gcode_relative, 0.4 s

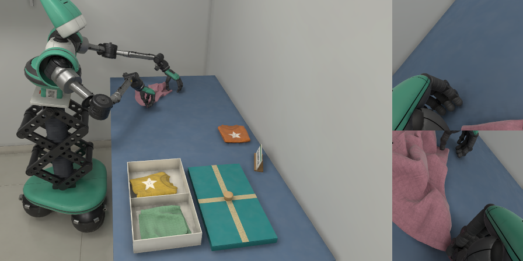R 498 -63 38, 0 1 -100, 88 47 0, 0, tips 12 45 122, 21 45 124, 3 52 128, -13 47 122, -27 49 109. L 692 161 18, 0 -1 -100, -91 40 -1, 48, tips 15 -15 124, 21 -78 125, 4 -78 125, -12 -79 121, -28 -81 109. Base. Camera 325 -1895 990, 22 82 -52, 97 -22 7

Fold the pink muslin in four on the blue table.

T2 G91 G1 X-0.2 Y-0.1 Z-3.2 A0.0 B0.0 C0.0 S48.0
